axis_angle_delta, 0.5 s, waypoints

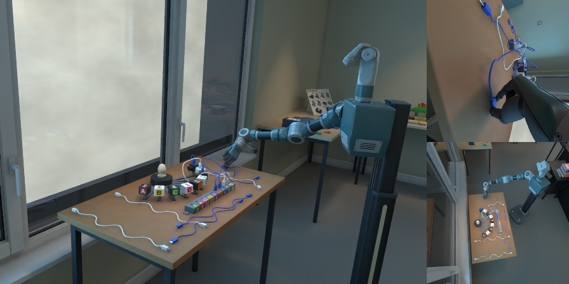R 653 -396 16, 61 3 -79, -4 100 0, 7, tips 16 31 125, 15 61 127, 7 45 62, -10 43 55, -22 42 51. Base. Camera 513 1655 714, 10 -96 -26, -99 -12 7

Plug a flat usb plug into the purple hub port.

position: -0.8 -0.1 2.8; rotation: 0.12 0.20 -0.97 0.5; gripper: 2.2; thumb: 0.0 -1.1 0.0; index: 0.0 1.2 -0.1; middle: 0.0 -0.1 0.4; ring: 0.0 -0.2 0.4; little: 0.0 -0.1 0.3
base: 0.0 0.0 0.0
